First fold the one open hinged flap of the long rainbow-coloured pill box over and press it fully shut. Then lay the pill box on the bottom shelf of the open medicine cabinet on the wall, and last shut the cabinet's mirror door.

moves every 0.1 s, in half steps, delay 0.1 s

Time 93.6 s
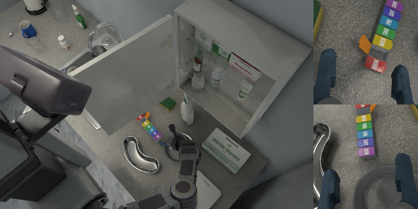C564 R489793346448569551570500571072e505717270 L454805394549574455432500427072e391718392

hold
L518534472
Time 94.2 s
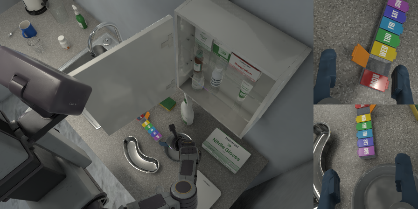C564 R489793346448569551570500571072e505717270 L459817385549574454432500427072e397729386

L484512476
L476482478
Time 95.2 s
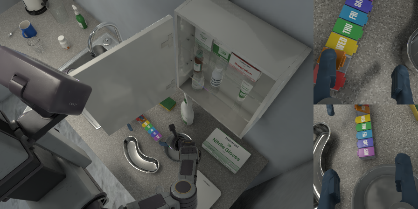C564 R489793346448569551570500571072e505717270 L447817371549574455432500426072e389722392

L492530490
L498518496
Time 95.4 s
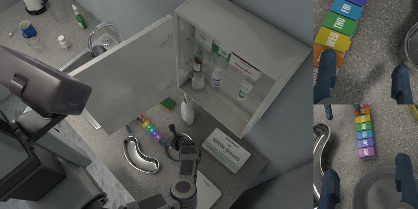C564 R489793346448569551570500571072e505717270 L446821370549574455432500427072e389726391

hold
hold
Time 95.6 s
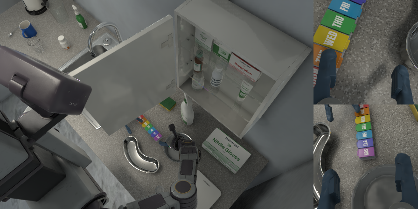C564 R489793346448569551570500571072e505717270 L446821370550574455432501427072e389726391

hold
L500492500498502504500
L502480506498504504500
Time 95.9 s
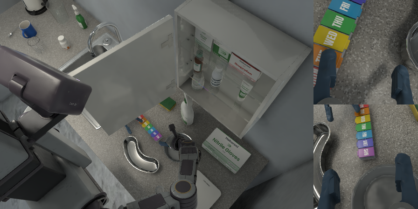C564 R489794346448569551570500571072e505717270 L446821370550574455432502427072e389726391

L512474526496510502500
L520478548496514500500
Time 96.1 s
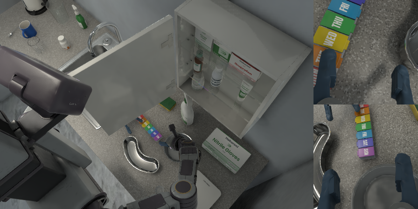C564 R489794346448569551570500571072e505717270 L446819370549574454431500428072e390724391

L530486568496518500500
L532492572498518500500
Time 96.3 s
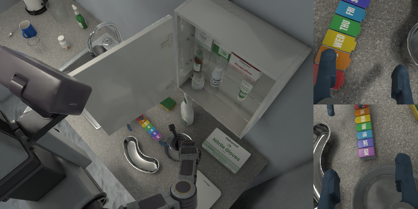C564 R489793346448569551570500571072e505717270 L447818374547574452429500430072e390724391

L522496554498514500500
hold
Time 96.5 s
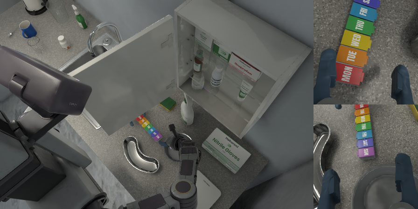C564 R489793346448569551570500571072e505717270 L451817382543573448424499435072e394727388

L502500506
hold
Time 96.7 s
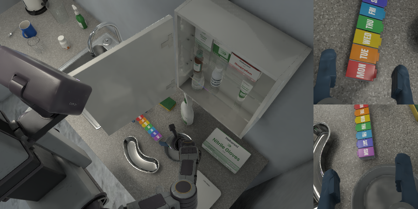C564 R489793346448569551570500571072e505717270 L451817383542573446422498437072e395728388

hold
L500520498502498500500
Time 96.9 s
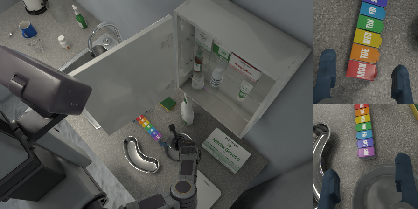C564 R489793346448569551570500571072e505717270 L452816383542573446422499437072e395728388

L500540498504496498500
L500550496
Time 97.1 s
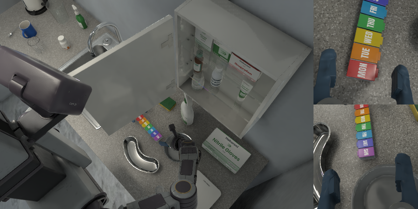C564 R489793346448569551570500571072e505717270 L452820383543573447423499436072e395731386

L500544498502496498460
L500532500500498500460
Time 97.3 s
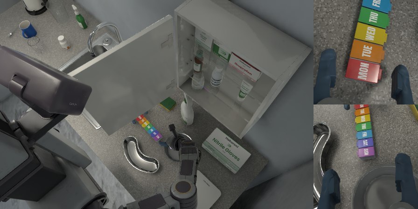C564 R489793346448569551570500571072e505717270 L452824383544573448423500436072e396735384

L500518502500498500460
hold
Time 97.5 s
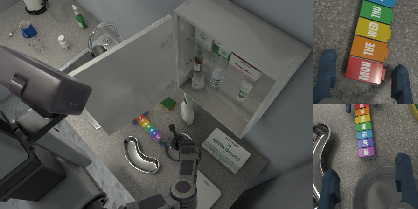C564 R489793346448569551570500571072e505717270 L452825383544573448424500435069e396737383

L500502500500500500460
L500500500500500500460
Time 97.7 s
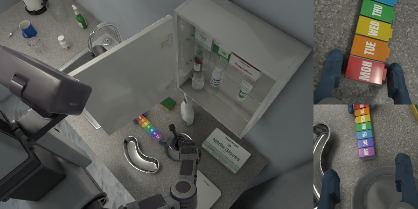C564 R489793346448569551570500571072e505717270 L452826383544573448424500435053e396738382

L500500500500500500460
L500500500500500500490
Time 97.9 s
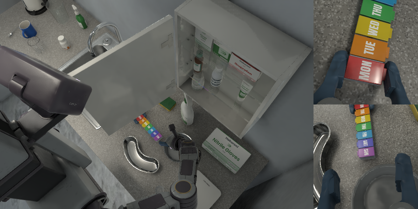C564 R489793346448569551570500571072e505717270 L452826383544573448424500435044e396738382

L500500500500500500490
L500500500500500500490
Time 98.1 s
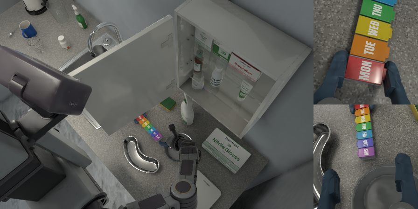C564 R489793346448569551570500571072e505717270 L452826383544573448424500435044e396738382

hold
hold
L500468502
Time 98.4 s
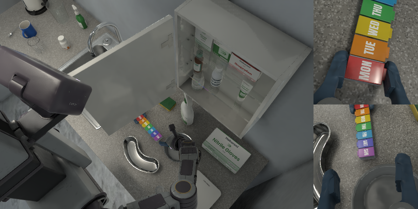C564 R489793346448569551570500571072e505717270 L452826383544573448424500435044e396738382

L502434500
L506412494500498500500
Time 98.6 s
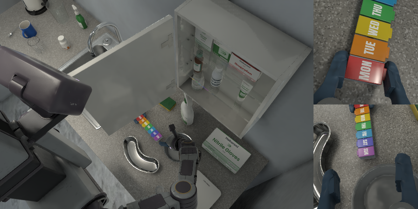C564 R489793346448569551570500571072e505717270 L452821383544574449424500435044e395732386

R498502504 L514408482500496500500
R486518512500500502500 L526414466498490500500
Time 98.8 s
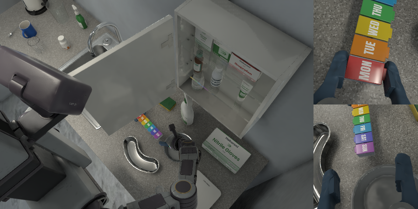C564 R489793346448568551570500571072e505717270 L452815383545574449425501434044e394727388

R472536528 L536424458498486500500
R462548536 L528450466
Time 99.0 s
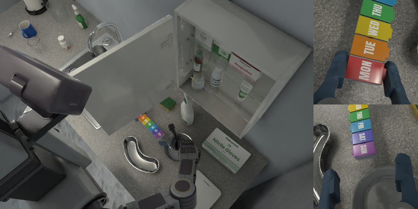C564 R487795347448568551570500571072e505718270 L455808380547574451427501432044e393719391

R462548536500502500500
R474534524
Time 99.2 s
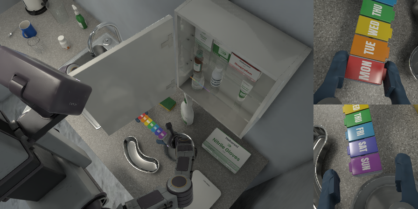C564 R483801351447568551570501571072e501723276 L458803376548574452429500429044e393714392

hold
R498504504
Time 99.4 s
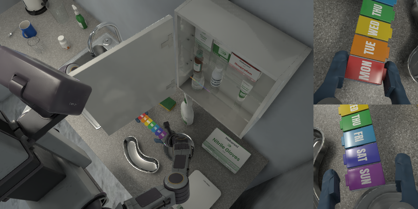C564 R481803353448568551571501571072e499725278 L458803376548574452429500429044e393714392

R500500500500500500460
R500500500500500500460
